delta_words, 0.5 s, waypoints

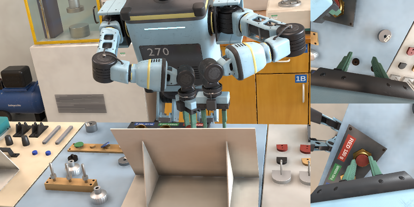R 37 819 1595, -1 100 0, 48 1 -88, 37. L 121 752 1447, -1 100 0, 96 1 -27, 58. Base. Camera 862, -5 41 91, 99 12 0

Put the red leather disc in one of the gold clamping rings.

R right 0 tipaway 0 open 13 L right 0 B500500500
